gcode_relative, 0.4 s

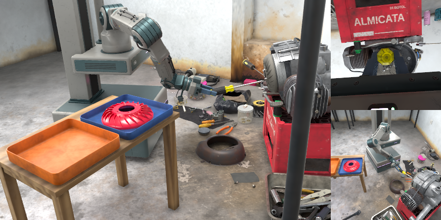R 544 -31 320, 94 13 -31, -14 99 1, 31. Base. Camera 746 -1589 952, -25 87 -42, 97 25 -6

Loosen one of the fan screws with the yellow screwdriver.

G91 G1 X0.5 Y0.2 Z1.2 A2.3 B-14.7 C-0.2 S27.9
